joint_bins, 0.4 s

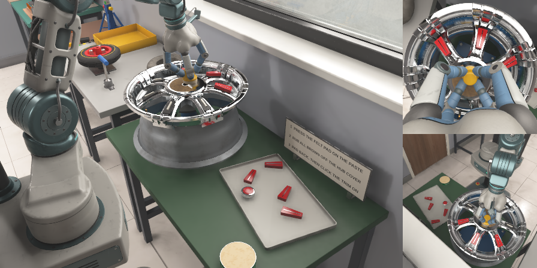R joints -82 60 20 92 -4 55 131, 508 349 250, 20 12 -97, -25 -95 -17, 24, tips 0 -21 156, 21 0 156, 0 22 157, -21 0 156. Torso joints 446. Base. Camera 109 -616 747, 33 75 -58, 89 -44 -7

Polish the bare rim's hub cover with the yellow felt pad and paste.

115 140 108 156 129 120 128 14 128 128 128 128 128 128 128 128 128 128 128 128 128 128 128 128
